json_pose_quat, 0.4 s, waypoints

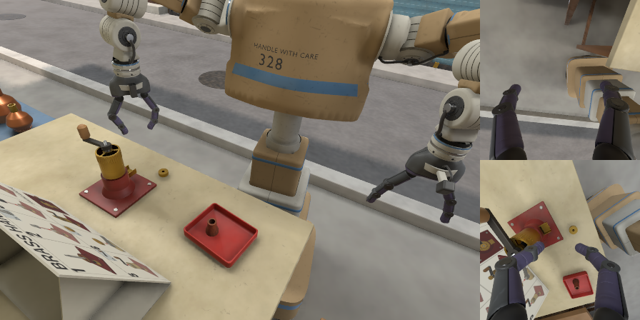R 337 -355 979, 0 -1 -100, -76 65 -1, 50, tips 0 -34 146, 0 33 147. L 338 330 955, 0 0 -100, 0 -100 0, 126, tips 0 75 146, 0 -74 147. Base. Camera 842 93 1368, -76 -23 -61, -33 94 6
{"right": {"position": [0.337, -0.355, 0.979], "rotation": [0.001, 0.419, -0.908, 0.006], "gripper": 0.050, "thumb": [0.000, -0.034, 0.146], "index": [0.000, 0.033, 0.147]}, "left": {"position": [0.338, 0.330, 0.955], "rotation": [0.000, 1.000, 0.000, -0.001], "gripper": 0.126, "thumb": [0.000, 0.075, 0.146], "index": [0.000, -0.074, 0.147]}, "base": [0.000, 0.000, 0.000]}

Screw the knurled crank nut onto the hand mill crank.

{"right": {"position": [0.314, -0.316, 0.899], "rotation": [0.000, 0.644, -0.765, 0.000], "thumb": [0.000, -0.033, 0.146], "index": [0.000, 0.033, 0.146]}}
